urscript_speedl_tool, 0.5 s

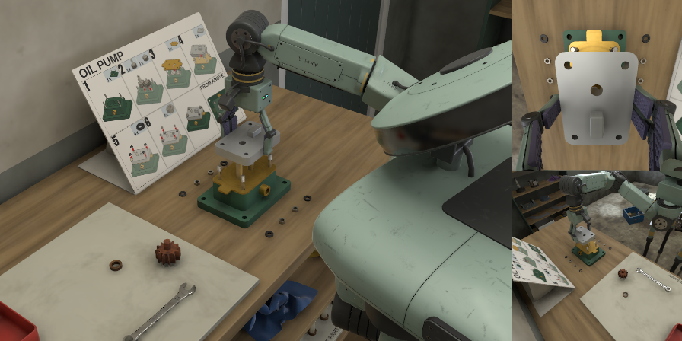R -10 710 1125, 0 100 1, -81 0 58, 90. Base. Camera 848, 1 57 82, 100 -1 0

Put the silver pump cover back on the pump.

speedl(in_tool([0.023, -0.004, 0.023, 0.00, 0.00, 0.00]), a=5)
rq_move(85)
set_base([0.000, 0.000, 0.000])
